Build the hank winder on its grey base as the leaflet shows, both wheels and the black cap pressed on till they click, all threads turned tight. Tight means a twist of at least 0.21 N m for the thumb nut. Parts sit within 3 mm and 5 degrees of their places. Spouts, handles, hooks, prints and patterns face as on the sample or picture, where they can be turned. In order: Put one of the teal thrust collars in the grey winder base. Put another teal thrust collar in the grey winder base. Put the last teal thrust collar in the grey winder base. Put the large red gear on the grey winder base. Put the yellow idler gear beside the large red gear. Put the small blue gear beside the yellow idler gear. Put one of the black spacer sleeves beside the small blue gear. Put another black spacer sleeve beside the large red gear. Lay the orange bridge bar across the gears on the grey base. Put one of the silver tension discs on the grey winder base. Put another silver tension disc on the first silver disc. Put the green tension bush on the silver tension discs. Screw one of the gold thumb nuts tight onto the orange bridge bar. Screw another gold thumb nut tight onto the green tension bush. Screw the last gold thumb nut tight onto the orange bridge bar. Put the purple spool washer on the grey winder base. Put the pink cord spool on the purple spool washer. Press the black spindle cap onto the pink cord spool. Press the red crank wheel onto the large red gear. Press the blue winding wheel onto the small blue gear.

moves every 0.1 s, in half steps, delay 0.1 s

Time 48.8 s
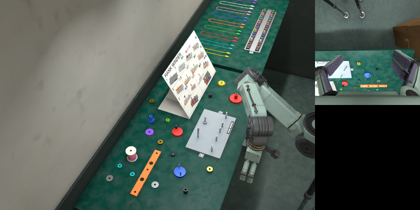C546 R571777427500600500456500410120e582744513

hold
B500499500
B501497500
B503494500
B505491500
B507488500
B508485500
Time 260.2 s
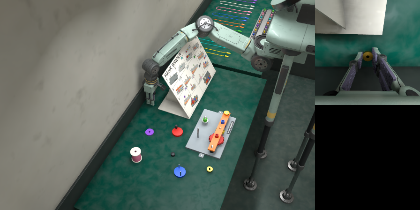C546 R469833578495600502457499410025e544750628

R495462481e492516499
R489462460e483528484
R485460437e473530460
R487456423e477512442
R501454416e483496438
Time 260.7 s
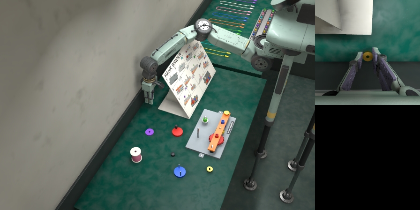C546 R467823568495600502457499410025e540755622

R515454415e487500449
R519462430e490502461
R514474447
R506486470
hold
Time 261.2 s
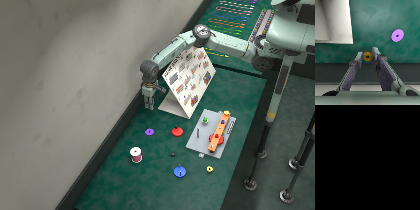C546 R470813550495600502457499410025e538754612

hold
hold
hold
hold
B499502500
B498505500
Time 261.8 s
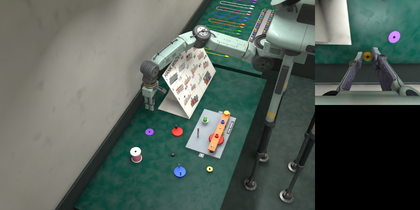C546 R470813550495600502457499410025e538754612

B496509500
B493514501
B491518501
B490521501
B488524501
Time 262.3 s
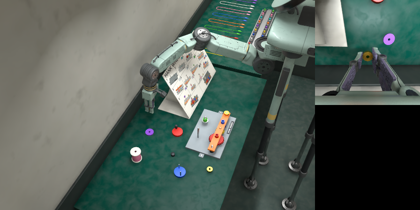C546 R470813542495600502457499410025e537754603

B487528501
B485531501
B484534501
B482536501
B482539501
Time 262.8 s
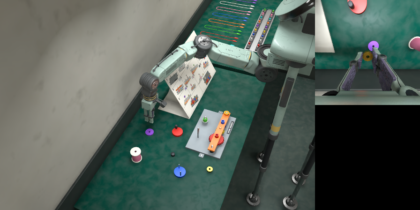C546 R470813524495600502458499409025e537754585

B480542501
B479543502
B479544502
B479545502
B478545501
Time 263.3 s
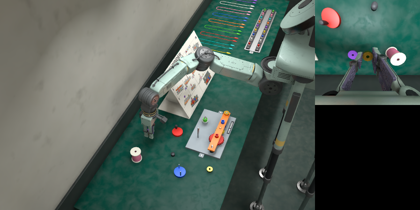C546 R470813498495600502458499409025e537754559

B478546501
B478546501
B478547502
B478545502
B479544502
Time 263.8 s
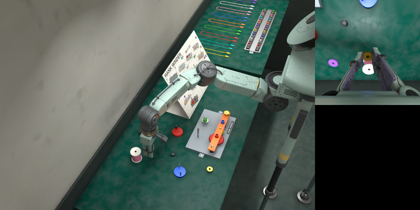C546 R470813470495600502459499409025e536754531

B479543501
B480541501
B481540501
B482537502
B484533502
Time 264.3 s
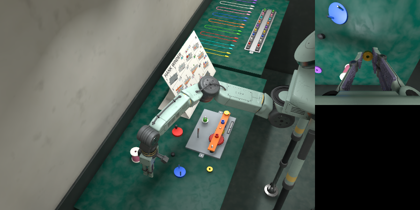C546 R470813445495600502459499409025e537754507

B485531501
B487528501
B488525501
B490521501
B491517500
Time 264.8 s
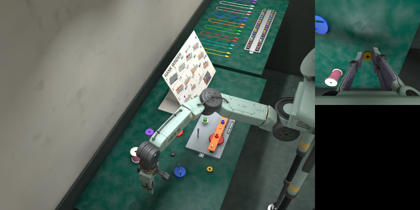C546 R471813428495600502460499408025e537754491

B493514500
B495510500
B498506500
hold
hold
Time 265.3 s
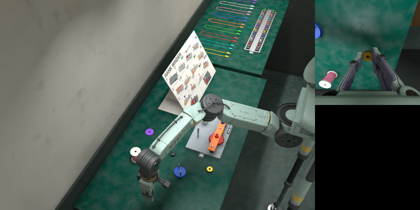C546 R471813422495600502460499408025e537754486

hold
hold
R508490512
R517480527500496500500e507496535
R530474547500480500500e512502564
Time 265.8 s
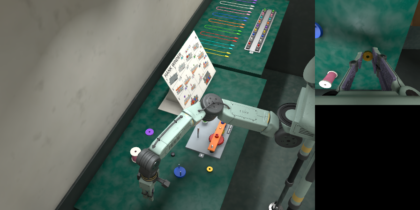C546 R472811424495600501461499408025e537753489

R539478567500458500500e522498586
R549482584501440498500e535494602
R556486589501430498500e542496605
R560488595501424498500e548502605
R558492594501424498500e553508601
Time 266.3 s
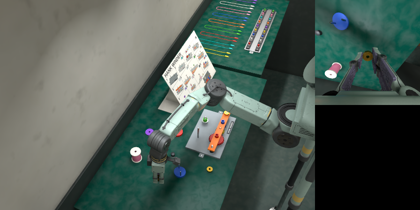C546 R483807442494600499504499400025e547753515

R559494597501424498500e557512596
R560494595501424498500e561518591
R558496594501424498500e562522583
R559498597501422498500e568522579
R560498595501424498500e572514570
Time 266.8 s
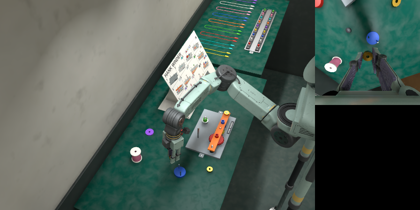C546 R500805470496600495572500430025e563757538

R560500595502424496500e575518564
R558500594502426496500e573528559
R559502597501424498500e575540558
R558502594501424498500e577524548
R559504597501424498500e589504542
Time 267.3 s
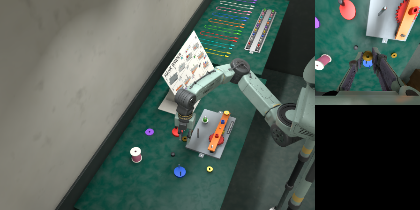C546 R515805494500600494599500490025e583764554

R561504598501424498500e594494536
R560506595501424498500e594492529
R558510594501424498500e591492521
R558512594501424498500e591488515
R558516594501424498500e590496512
